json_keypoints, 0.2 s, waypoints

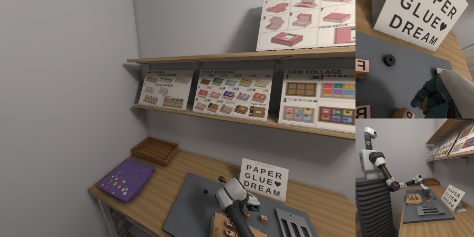R 377 -488 66, -21 -3 -98, 18 -98 0, 17, tips 15 24 124, 15 69 126, 7 43 74, -10 40 66, -21 39 60. Base. Camera 81 -29 757, 90 -24 -37, -26 -96 0
{"arm": {"points": [401.5, -484.0, 182.9, 373.5, -469.9, 65.6, 380.2, -506.3, 65.5], "thumb": [15.2, 24.1, 124.5], "index": [15.5, 69.1, 125.5], "middle": [6.5, 43.1, 74.2], "ring": [-9.9, 40.1, 66.1], "little": [-21.1, 38.7, 59.7]}, "base": [0.0, 0.0, 0.000]}

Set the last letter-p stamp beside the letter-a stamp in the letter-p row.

{"arm": {"points": [397.4, -485.2, 168.2, 369.8, -475.6, 50.9, 375.4, -504.9, 50.9], "thumb": [15.2, 29.1, 124.5], "index": [15.4, 64.1, 125.5], "middle": [6.5, 43.5, 73.9], "ring": [-10.0, 40.7, 65.3], "little": [-20.8, 38.7, 59.6]}}
